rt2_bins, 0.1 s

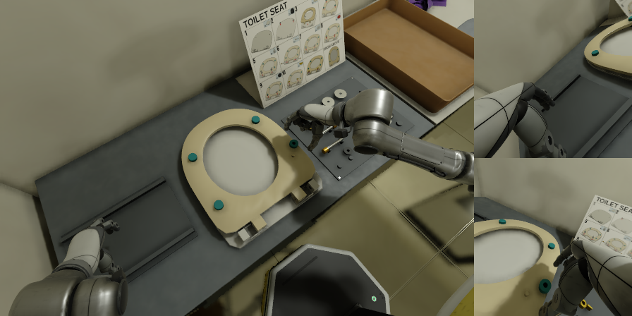R 530 -130 76, 2 29 -96, 100 8 4, 55, tips 11 1 134, 16 98 136, 7 47 80, -11 43 71. L 534 456 103, 0 -1 -100, -98 18 0, 83, tips 10 -1 134, 25 -101 135, 7 -101 136, -11 -43 71. Base. Camera 295 226 711, 40 -22 -89, -56 -83 -4

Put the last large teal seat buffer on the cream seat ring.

0 128 126 127 151 128 121 152 128 131 128 128 125 128 128 128 128 128 128 128 128 128 128 128 128 128 49 128 128 128 128 128 128 128 128 128 128 128 128 128 128 128
